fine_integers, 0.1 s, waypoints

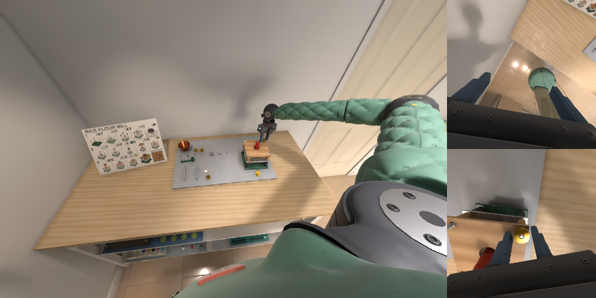R 689 -613 154, 0 1 -100, -4 -100 -1, 35. L 589 555 633, 0 0 -100, 0 -100 0, 110. Base. Head -26 45. Camera 134 -36 812, 63 -31 -71, -44 -90 0
68870,-61294,15396,-31340,599,12,3467,58866,55512,63321,-31413,0,25,11000,0,0,0,-4565,7788

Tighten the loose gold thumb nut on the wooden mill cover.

68798,-61259,15460,-31337,62,8,0,58841,55515,63316,-31417,-5,8,11000,3,-1,-8,-4528,7786
